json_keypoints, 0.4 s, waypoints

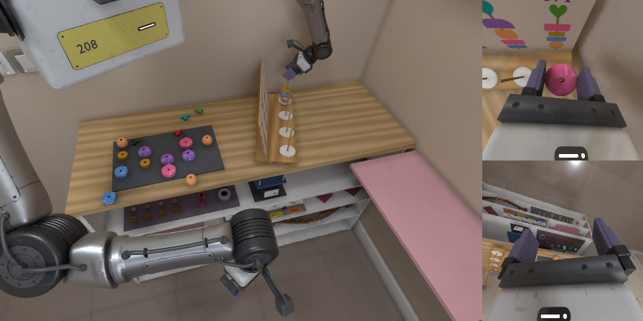R 506 -43 1082, 0 0 -100, 0 -100 0, 94. L -4 703 1018, -56 -36 -75, -54 84 0, 53. Base. Camera 630 -195 1679, -46 45 -76, 69 73 1
{"right": {"points": [506.3, -42.6, 1201.5, 506.4, 14.4, 1081.5, 506.5, -99.6, 1081.5]}, "left": {"points": [63.5, 745.8, 1107.7, -23.3, 733.3, 1018.0, 15.9, 671.8, 1018.3]}, "base": [0.0, 0.0, 0.000]}

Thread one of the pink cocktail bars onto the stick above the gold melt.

{"right": {"points": [506.3, -42.7, 1201.4, 506.3, 14.3, 1081.4, 506.4, -99.7, 1081.4]}, "left": {"points": [63.3, 744.7, 1097.2, -22.8, 731.1, 1007.6, 14.8, 672.0, 1007.8]}, "base": [-0.1, -0.1, 0.000]}
